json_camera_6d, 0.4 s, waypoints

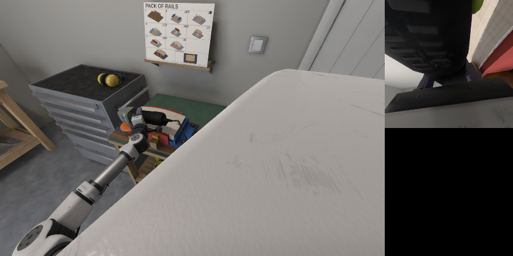R -265 -68 792, -21 -59 78, 12 78 62, 61. Base. Head -52 42. Camera 666, 0 -74 -67
{"arm": {"position": [-0.265, -0.068, 0.792], "rotation": [0.971, -0.220, 0.090, 0.118, 0.775, 0.621], "gripper": 0.061}, "base": [0.000, 0.000, 0.000], "head": [-0.907, 0.733]}

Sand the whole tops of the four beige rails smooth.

{"arm": {"position": [-0.245, -0.064, 0.784], "rotation": [0.974, -0.203, 0.100, 0.099, 0.780, 0.618], "gripper": 0.051}, "base": [0.000, 0.000, 0.000], "head": [-0.902, 0.734]}
